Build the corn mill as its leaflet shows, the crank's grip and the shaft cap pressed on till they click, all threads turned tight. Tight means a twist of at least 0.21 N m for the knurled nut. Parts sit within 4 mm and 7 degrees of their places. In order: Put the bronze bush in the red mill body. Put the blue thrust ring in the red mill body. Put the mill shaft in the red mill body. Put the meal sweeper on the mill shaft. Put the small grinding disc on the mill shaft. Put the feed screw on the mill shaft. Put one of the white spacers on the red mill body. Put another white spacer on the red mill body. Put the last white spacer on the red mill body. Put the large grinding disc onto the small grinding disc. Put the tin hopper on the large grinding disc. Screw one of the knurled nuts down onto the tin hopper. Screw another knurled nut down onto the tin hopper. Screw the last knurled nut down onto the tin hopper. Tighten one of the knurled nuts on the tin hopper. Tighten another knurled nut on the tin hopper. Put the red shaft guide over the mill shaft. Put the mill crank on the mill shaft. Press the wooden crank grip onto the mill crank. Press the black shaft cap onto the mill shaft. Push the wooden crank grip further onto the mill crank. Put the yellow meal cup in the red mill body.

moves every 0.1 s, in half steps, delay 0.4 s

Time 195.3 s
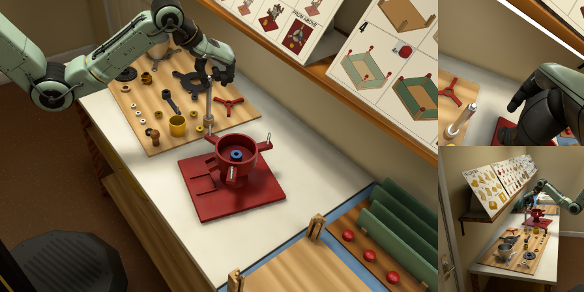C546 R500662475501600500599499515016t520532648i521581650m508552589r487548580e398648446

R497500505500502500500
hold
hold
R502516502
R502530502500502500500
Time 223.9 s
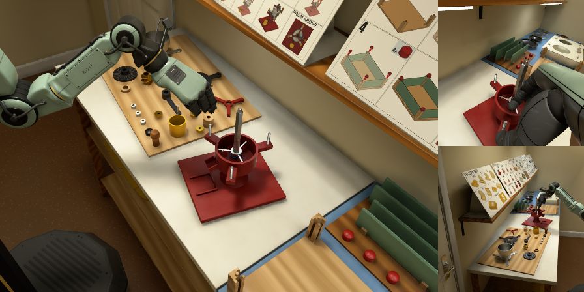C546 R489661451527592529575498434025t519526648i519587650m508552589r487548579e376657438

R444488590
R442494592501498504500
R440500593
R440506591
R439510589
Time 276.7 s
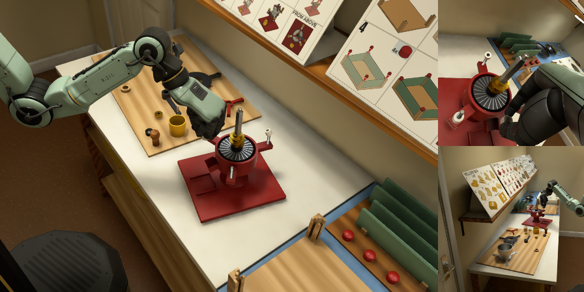C546 R499669421499600500592501461003t519540648i521570650m509554576r487552568e393651431

R523510473t505515495
R507506492
R500502500
hold
hold
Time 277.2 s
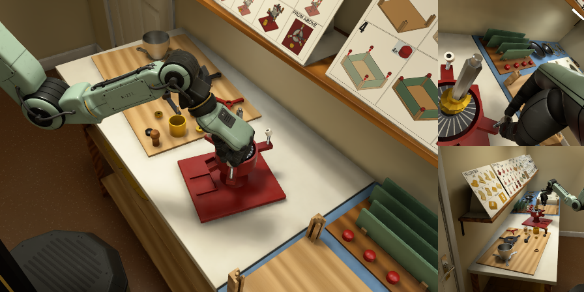C546 R512672404499600500592501461003t520540648i521570650m509554576r487552568e403646424

R500500502500500498500
R500502502
R498504500499500496500
R498504500
R498504500499500496500
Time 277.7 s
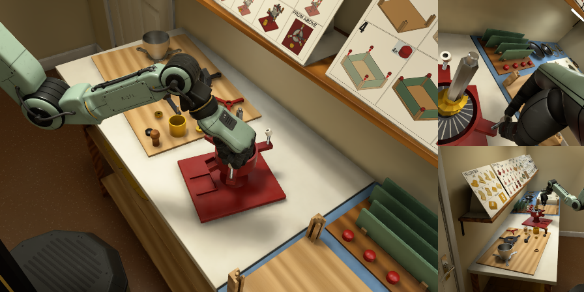C546 R512672405500600500592500461003t520540648i521570650m509554576r487552568e403646425

R500506500
R500510500
R500510500
R500510500
R500510500
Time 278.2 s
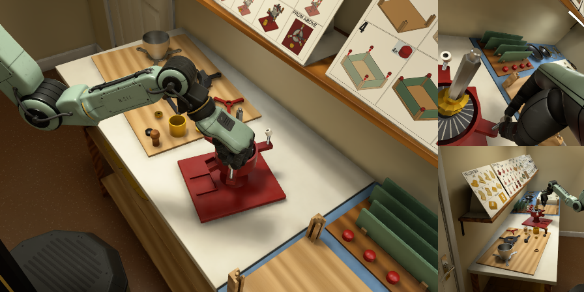C546 R512674405503600499592497461003t520540648i521570650m509554576r487552568e400648425

R498510500
R498510500
R500510500
R500512500t502515496
R500512500
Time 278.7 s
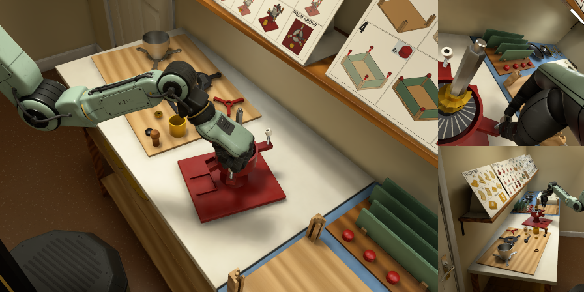C546 R512677405503600499592497461003t520540648i521570650m509554576r487552568e400648425

R500510500
R498510502
R498510502
R500510500
R500510500
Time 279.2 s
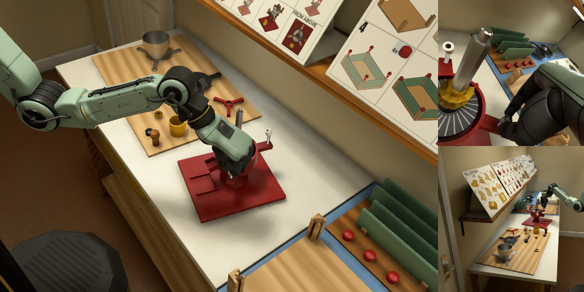C546 R512680405503600499592497461003t520540649i521570650m509554576r487552568e399648425

R500510500
R500510500
R500508500
hold
hold
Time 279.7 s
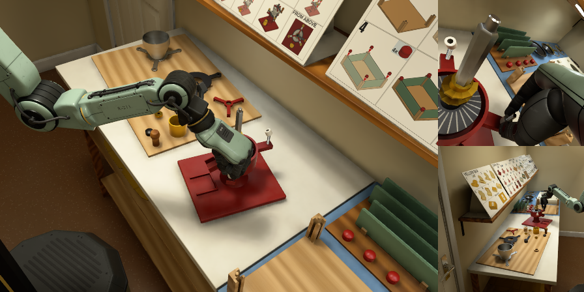C546 R512683405503600499592497461003t520540649i521570650m509554576r487552568e398649425

R500500500t501508498i501492498
R500498500t500499500i500499500
Ri500501500
R500498500
R500496500t501500500i500501500
R500492500t501499500
R500476500t500495499i499505499m500500501r500500501
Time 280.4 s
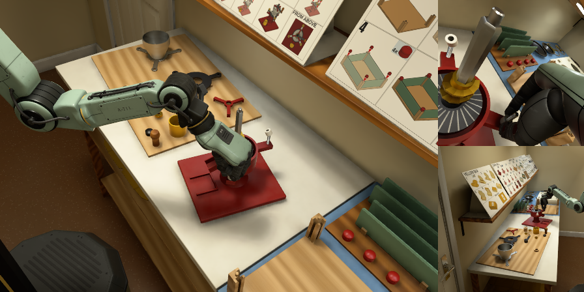C546 R512683405503600499592497461005t519538649i521571651m509554576r487552568e398649425

R500454502t500492500i499510499m500501504r500498505
R504430507500502498500t500494500i499508499m500499508r500499506
R507414515497502495500t500499500i500503500m500496507r500499506
R513410524496502493500t500501500m499499507r500499506
R517412533496504491500m499500506r500498505
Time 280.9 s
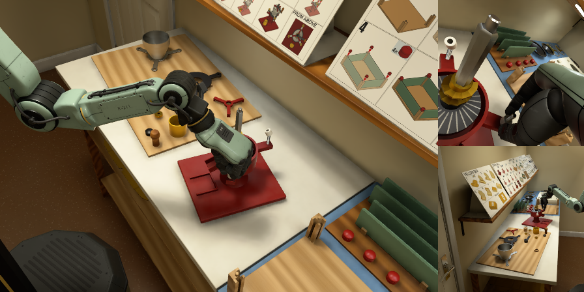C546 R512679405503600499592497461011t520535648i521575650m509554577r487552568e399648425

R521414539496504489500m500500503
R526418544495504487500m500500502r500499502
R530428553494506483500
R534444562493508479500
R537484568491508477500
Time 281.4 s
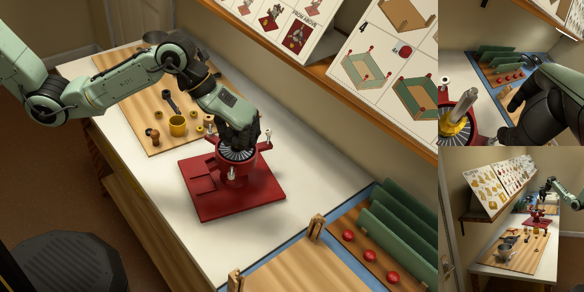C546 R515656411511599496590488459016t520532649i521581650m508552588r487549578e406645428

R540526571489508478500
R536558564491508479500
R530576553492506481500
R521588539493504485500
R514588528496502491500
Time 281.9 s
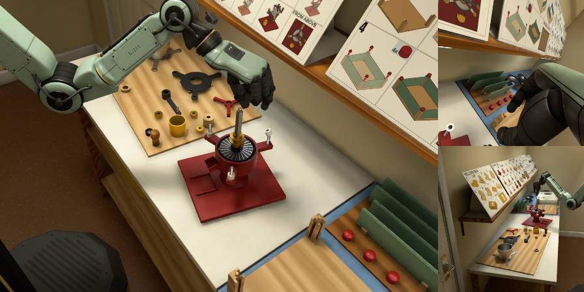C546 R527644429530594487583467454015t520532649i521580650m508552589r487548580e408643438

R505574515499500494500
R501552504
R500528500
hold
hold
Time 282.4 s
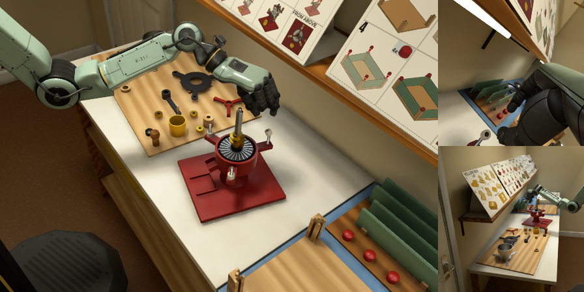C546 R533664438539590480577456453015t520532649i521580650m508552589r487548580e402646443

hold
R505514497
R509526496498500498500
R511526496
R509520496
